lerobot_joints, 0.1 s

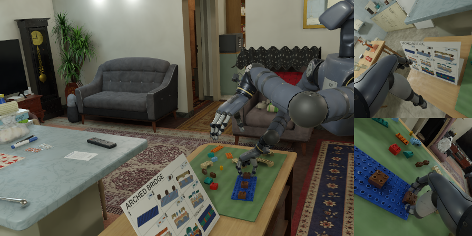R joints 13 52 -62 118 -7 -70 86, 412 -231 34, 5 -1 -100, 97 -23 5, 31, tips 14 22 124, 23 67 125, 6 67 125, -10 43 56, -22 42 51. L joints 95 41 -81 118 61 -105 95, 532 162 395, 0 0 -100, -91 -42 0, 96, tips 15 12 123, 21 -106 124, 4 -106 125, -13 -107 122, -28 -104 102. Torso joints 728. Base. Camera 628 1285 792, 7 -96 -29, -100 -5 -6
{"right_j1.pos": 13.1, "right_j2.pos": 52.1, "right_j3.pos": -61.9, "right_j4.pos": 118.3, "right_j5.pos": -6.5, "right_j6.pos": -70.1, "right_j7.pos": 86.3, "right_grip.pos": 32, "right_thumb_x.pos": 14.3, "right_thumb_y.pos": 21.6, "right_thumb_z.pos": 124.1, "right_index_x.pos": 23.3, "right_index_y.pos": 67.4, "right_index_z.pos": 125.1, "right_middle_x.pos": 5.8, "right_middle_y.pos": 67.2, "right_middle_z.pos": 125.0, "right_ring_x.pos": -10.4, "right_ring_y.pos": 42.9, "right_ring_z.pos": 55.7, "right_little_x.pos": -22.0, "right_little_y.pos": 42.1, "right_little_z.pos": 51.0, "left_j1.pos": 94.8, "left_j2.pos": 41.0, "left_j3.pos": -81.2, "left_j4.pos": 118.2, "left_j5.pos": 60.9, "left_j6.pos": -104.7, "left_j7.pos": 95.4, "left_grip.pos": 100, "left_thumb_x.pos": 15.1, "left_thumb_y.pos": 12.0, "left_thumb_z.pos": 123.1, "left_index_x.pos": 21.1, "left_index_y.pos": -105.7, "left_index_z.pos": 124.2, "left_middle_x.pos": 4.0, "left_middle_y.pos": -106.2, "left_middle_z.pos": 125.3, "left_ring_x.pos": -12.5, "left_ring_y.pos": -106.9, "left_ring_z.pos": 121.5, "left_little_x.pos": -28.1, "left_little_y.pos": -104.4, "left_little_z.pos": 102.2, "t1.pos": 727.6, "forward.pos": 0.0, "left.pos": 0.0, "turn_left.pos": 0.0}

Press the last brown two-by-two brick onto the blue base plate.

{"right_j1.pos": 13.1, "right_j2.pos": 52.3, "right_j3.pos": -61.8, "right_j4.pos": 118.5, "right_j5.pos": -6.4, "right_j6.pos": -70.1, "right_j7.pos": 86.2, "right_grip.pos": 49, "right_thumb_x.pos": 14.3, "right_thumb_y.pos": 10.6, "right_thumb_z.pos": 124.1, "right_index_x.pos": 23.3, "right_index_y.pos": 79.4, "right_index_z.pos": 125.1, "right_middle_x.pos": 5.8, "right_middle_y.pos": 80.2, "right_middle_z.pos": 125.0, "right_ring_x.pos": -10.4, "right_ring_y.pos": 41.0, "right_ring_z.pos": 59.7, "right_little_x.pos": -21.0, "right_little_y.pos": 40.1, "right_little_z.pos": 54.0, "left_j1.pos": 94.8, "left_j2.pos": 40.9, "left_j3.pos": -81.2, "left_j4.pos": 118.2, "left_j5.pos": 60.8, "left_j6.pos": -104.7, "left_j7.pos": 95.4, "left_grip.pos": 100, "left_thumb_x.pos": 15.0, "left_thumb_y.pos": 12.0, "left_thumb_z.pos": 123.1, "left_index_x.pos": 21.1, "left_index_y.pos": -105.6, "left_index_z.pos": 124.2, "left_middle_x.pos": 4.0, "left_middle_y.pos": -106.2, "left_middle_z.pos": 125.3, "left_ring_x.pos": -12.6, "left_ring_y.pos": -106.9, "left_ring_z.pos": 121.5, "left_little_x.pos": -28.1, "left_little_y.pos": -104.4, "left_little_z.pos": 102.2, "t1.pos": 727.8, "forward.pos": 0.1, "left.pos": 0.0, "turn_left.pos": 0.0}
